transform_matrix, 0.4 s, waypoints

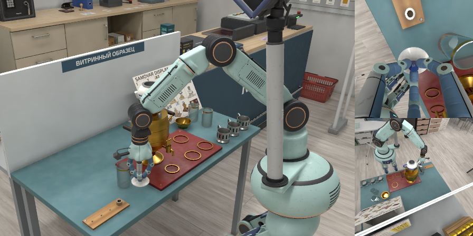R 313 443 84, 1 0 -100, 67 -74 0, 13, tips 0 -14 146, 12 7 146, -13 8 146. Base. Camera -483 1224 879, 56 -70 -44, -77 -64 3
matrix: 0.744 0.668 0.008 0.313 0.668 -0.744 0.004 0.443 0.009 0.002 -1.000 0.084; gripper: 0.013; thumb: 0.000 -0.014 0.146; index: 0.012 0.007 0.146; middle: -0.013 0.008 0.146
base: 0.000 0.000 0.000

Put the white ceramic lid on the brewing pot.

matrix: 0.738 0.674 0.006 0.338 0.674 -0.738 0.001 0.406 0.005 0.003 -1.000 0.172; gripper: 0.000; thumb: 0.000 -0.002 0.140; index: -0.004 -0.002 0.136; middle: 0.002 -0.001 0.137
